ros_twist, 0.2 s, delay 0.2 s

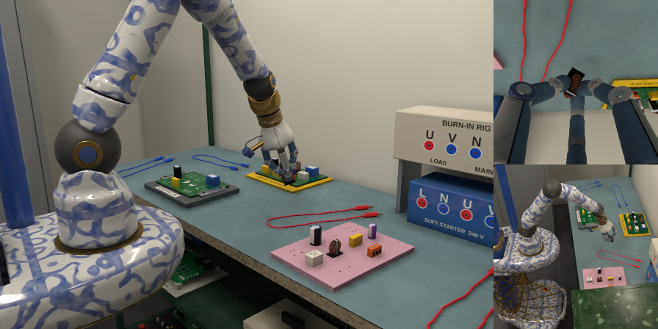R 551 72 112, 34 5 -94, 39 90 19, 5, tips 0 -15 146, 5 6 144, -6 6 145. Base. Camera -96 -794 444, 50 82 -27, 85 -53 -3

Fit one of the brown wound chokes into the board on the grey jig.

twist: {linear: {x: -0.077, y: 0.281, z: 0.001}, angular: {x: -0.32, y: -0.10, z: 1.53}}
gripper: {position: 0.016}
thumb: {thumb_x: 0.000, thumb_y: 0.000, thumb_z: 0.000}
index: {index_x: 0.000, index_y: 0.000, index_z: 0.000}
middle: {middle_x: 0.000, middle_y: 0.000, middle_z: 0.000}
cmd_vel: {linear: {x: 0.000, y: 0.000}, angular: {z: 0.00}}
